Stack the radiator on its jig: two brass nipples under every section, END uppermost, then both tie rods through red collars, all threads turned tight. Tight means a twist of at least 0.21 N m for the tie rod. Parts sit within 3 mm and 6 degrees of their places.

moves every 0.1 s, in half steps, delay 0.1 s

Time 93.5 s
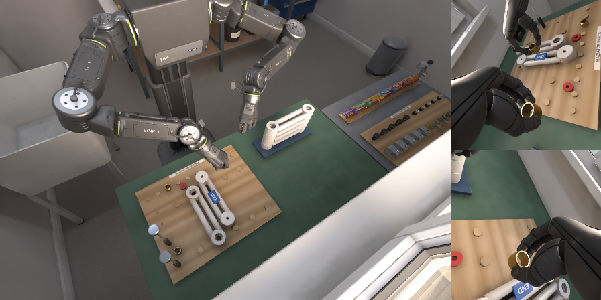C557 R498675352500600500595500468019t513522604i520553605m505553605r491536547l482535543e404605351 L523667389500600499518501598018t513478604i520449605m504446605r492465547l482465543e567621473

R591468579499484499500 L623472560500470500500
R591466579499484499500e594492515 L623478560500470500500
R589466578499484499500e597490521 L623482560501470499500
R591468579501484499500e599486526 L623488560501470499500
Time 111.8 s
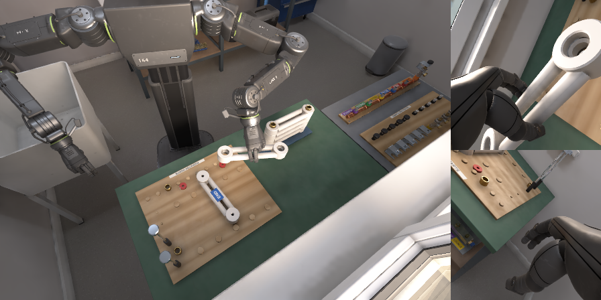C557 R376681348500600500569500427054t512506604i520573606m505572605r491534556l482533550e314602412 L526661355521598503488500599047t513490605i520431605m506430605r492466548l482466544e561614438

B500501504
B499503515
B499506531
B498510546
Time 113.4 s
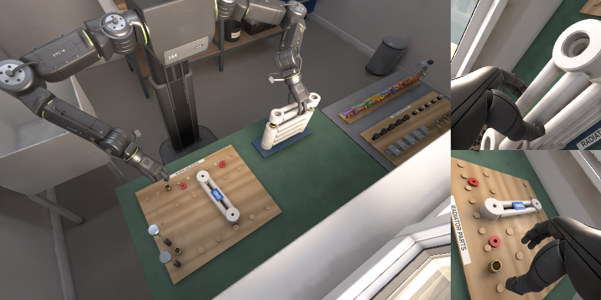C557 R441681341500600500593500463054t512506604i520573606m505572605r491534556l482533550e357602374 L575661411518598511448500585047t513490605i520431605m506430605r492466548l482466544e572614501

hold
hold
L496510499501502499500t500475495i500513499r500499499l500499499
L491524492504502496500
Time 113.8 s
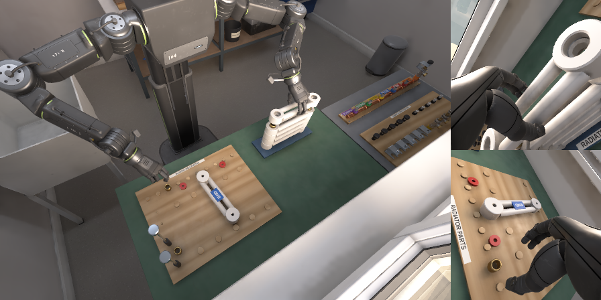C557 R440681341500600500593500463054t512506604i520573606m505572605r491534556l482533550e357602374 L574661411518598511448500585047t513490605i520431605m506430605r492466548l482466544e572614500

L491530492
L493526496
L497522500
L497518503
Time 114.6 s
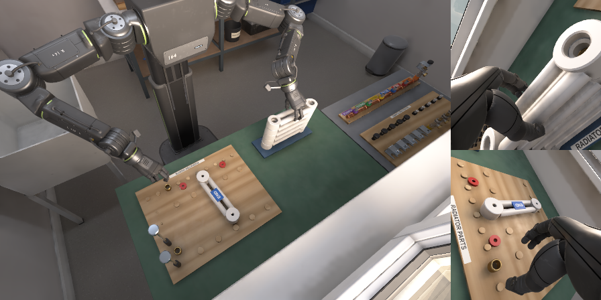C557 R440681341500600500593500463054t512506604i520573606m505572605r491534556l482533550e357602374 L573669409520597513448499586046t513490605i521431606m506430605r492465547l482465543e571618498

hold
hold
R499500501 Lt501476495i498512498m499512498r499499500
R501506501 L499500501t501488499i499506500m499506500r500499500
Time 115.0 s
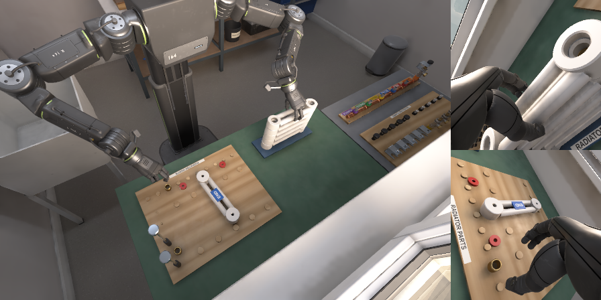C557 R440681341500600500593500463054t512506604i520573606m505572605r491534556l482533550e357602374 L573669409520597513448499586046t513490605i521431606m506430605r492465547l482465543e571618498

R504516501 Lt500501500i501500500m501500500r500501500
R508532500 Li501499500m501499500r500501500
R511546500500502500500 L500498503t500501500i500498500m500498500
R514552500 Lt500501500i500498500m500498500
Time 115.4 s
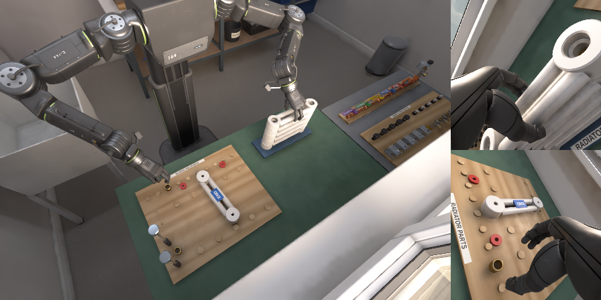C557 R441685341500600500593500462054t512506604i520573606m505572605r491534556l482533550e358603373 L573669409520597513449499586050t513492605i521430606m506429605r492465547l482465543e571618498

R514552500 L500492503t500503500i500497500m500497500
R511542500499502501500 L499470501i500498500
R507530501 L501446496500502500500m500500499
R504516501 L514432471494510503500i499500500m500501500r500500502l501502502
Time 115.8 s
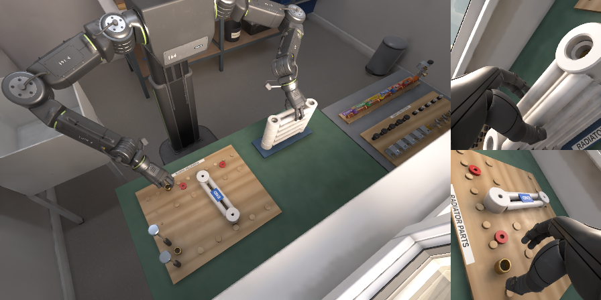C557 R443693341500600500592500461054t512506604i520573606m505572605r491534556l482533550e363607369 L573666409520597513448499586055t513495605i521427606m506426605r492465547l482465543e571618498

L529438441487520507500r500501505l500502505
L544466414479528513500t500499500r500501504l500501503
L551498399475534515500m499500500l500500502
L549532406473538516500r500500502l500500501e496520458
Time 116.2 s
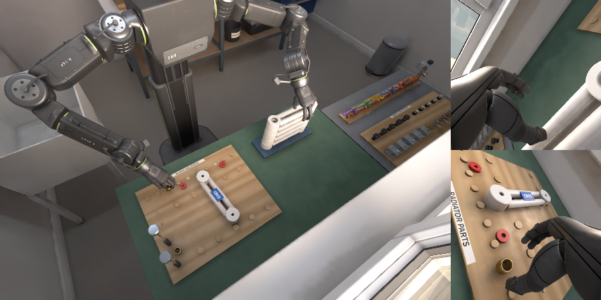C557 R444695341500600500592500461054t512506604i520573606m505572605r491534556l482533550e364609369 L578658399516599504459503591055t513495605i520427606m506427605r492466551l482467547e572615495

L542554419472538515500e494524461
L533564440473532513500r500500502l500500501
L525560457479524510500r500500502l501500501
L517542477486514506500l501500501
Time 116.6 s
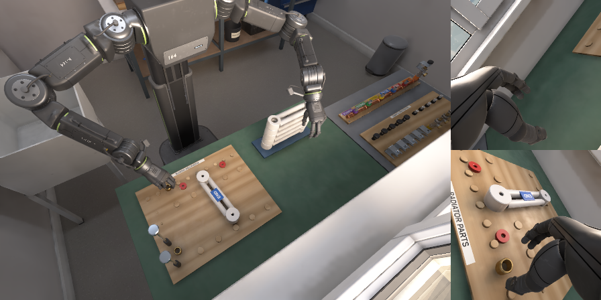C557 R444695340500600500592500461054t512506604i520573606m505572605r491534556l482533550e364609369 L585666384505599488478513597055t513494605i520427606m505427605r492466553l482467548e572619488

Lr500500502l500500501
Ll500500502
hold
L499500501
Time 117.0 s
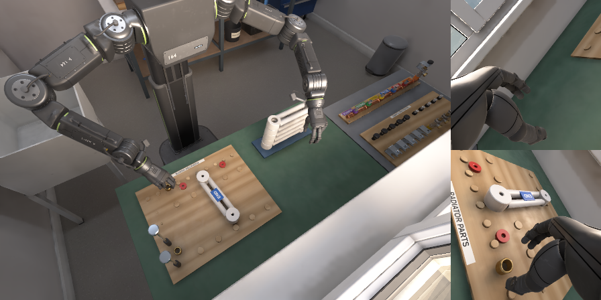C557 R444695341500600500592500461054t512506604i520573606m505572605r491534556l482533550e364609369 L586670382503599483482517597055t513494605i520427606m505427605r492466556l482467550e571621486

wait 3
R499500501
hold
hold
R500524500t500505500i500496500m500495500
R500550500501500499500
R500566500t500505500i500496500m500495500
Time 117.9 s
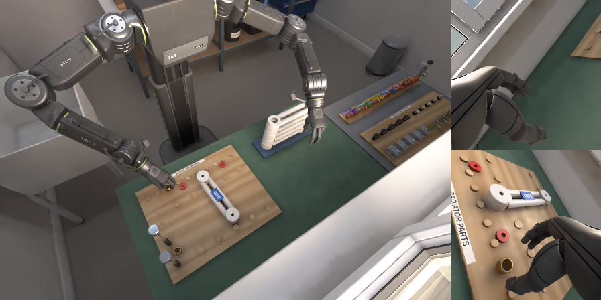C557 R444696340500600500592500461052t512507604i520572606m505571605r491534556l482533550e364609368 L586671382503599483482517597055t513494605i520427606m505427605r492466556l482467550e571621485

R500562500t500505500i500496500m500495500
R499540501t500504500i500495500m500495500
Rt500504500i500495500m500495500
R499504501t500504500i500494500m500495500
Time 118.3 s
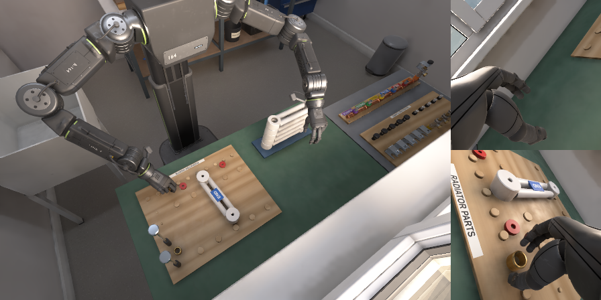C557 R444706340500600501592500461040t513513604i520566606m505564605r491534556l482533550e368614367 L586671382503599483482517597055t513494605i520427606m505427605r492466556l482467550e571621485

Rt500504500i500494500m500495500
Rt500504500i500494500m500495500
Rt500504500i500494500m500495500
Rt500504500i500494500m500495500
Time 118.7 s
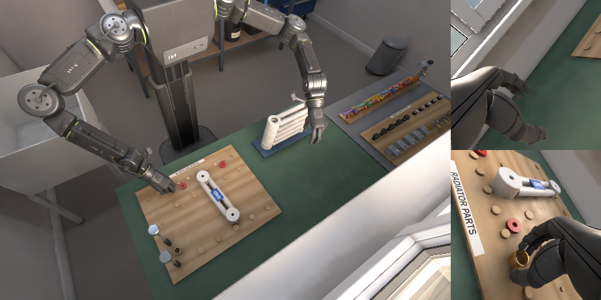C557 R444707340500600501592500461029t513517605i520559606m505558605r491534556l482533550e368615367 L586671382503599483482517597055t513494605i520427606m505427605r492466556l482467550e571621485

Rt500505500i500493500m500495500
Rt500505500i500499499m500495500
Rt500502500i500496499m500499500
Rt501508498i499494498m500497498r500500499l501500499
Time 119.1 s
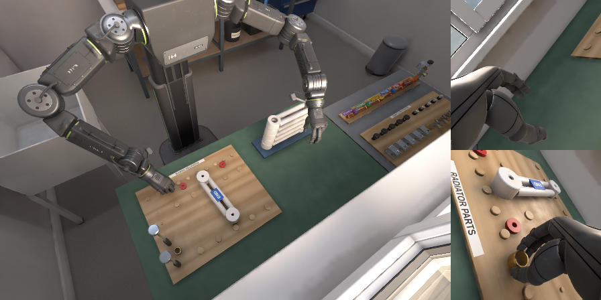C557 R444707340500600500592500461021t513521605i520555606m505554606r491534556l482533550e368615367 L586671382503599483482517597055t513494605i520427606m505427605r492466556l482467550e571621485

R499496504t501511497i499492498m500495497r500500497l501500498
R499476504
R501450504t501511497i499491498m500494498l501500498
R509416506r500500498l501500498
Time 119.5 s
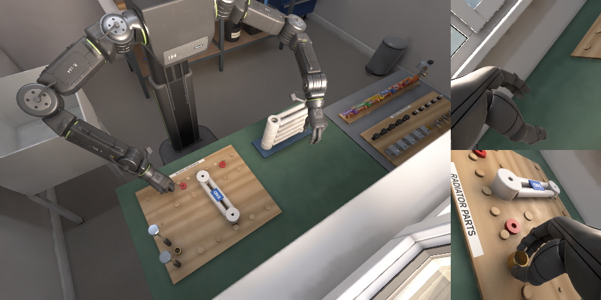C557 R444705340500600500592500461019t513522604i520554606m505553605r491534553l482533548e368614367 L586671382503599483482517597055t513494605i520427606m505427605r492466556l482467550e571621486

R519392510499496499500r500500498
R529378514500494500500t501513497r500500498l500500498
R536374518500492500500t502515496i498491497r500500498l500500498
R540372519500492500500t502516496m499494498r500500498
